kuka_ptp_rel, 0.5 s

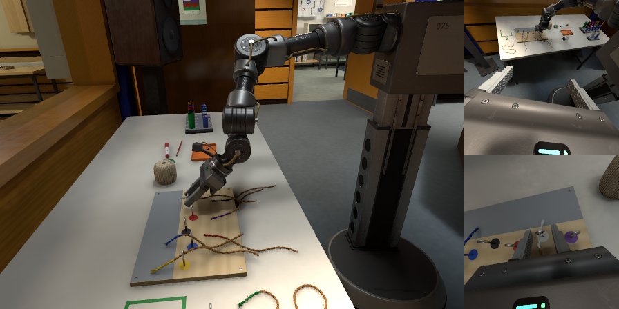R joints 67 78 -106 78 -43 -42 -11, 387 -800 29, 13 -69 -71, -98 -18 0, 38. L joints 101 32 -74 86 -62 46 -120, 540 60 457, -21 -82 -53, -96 28 -7, 110. Torso joints 776. Camera 1092 -618 492, -91 -7 -42, -6 100 -2

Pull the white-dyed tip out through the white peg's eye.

R: PTP_REL {A1 0.96, A2 -0.65, A3 1.63, A4 -8.09, A5 -1.34, A6 10.00, A7 -4.24}
